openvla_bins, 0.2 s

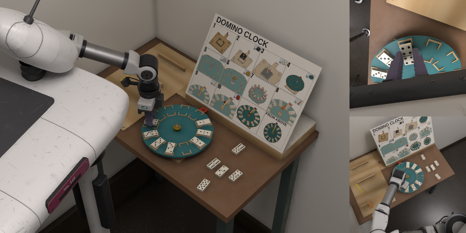R -80 9 1933, 2 71 71, 24 -69 69, 21. Base. Camera 1422, -2 -71 -70

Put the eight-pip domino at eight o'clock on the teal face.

128 129 129 128 128 128 0 128 128 128
